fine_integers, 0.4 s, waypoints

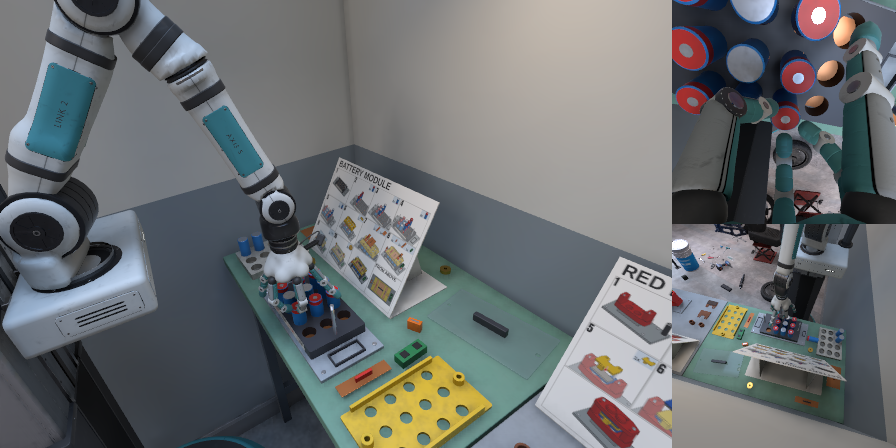R 423 -77 91, 1 -2 -100, -61 -79 1, 29, tips 0 -23 145, 91 -29 146, 14 18 146, -12 17 145, -89 -29 145. Base. Camera 234 -721 656, 38 78 -49, 87 -48 -10
42276,-7681,9145,29589,-10171,167,2878,0,-2259,14528,9107,-2945,14551,1425,1847,14570,-1235,1729,14471,-8948,-2861,14482,0,0,0

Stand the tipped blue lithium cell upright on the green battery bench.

42175,-7621,10696,29585,-10174,139,4454,0,-3051,14581,10645,-3496,13496,1825,2447,14670,-1735,2429,14671,-10840,-3485,13295,-2,0,0
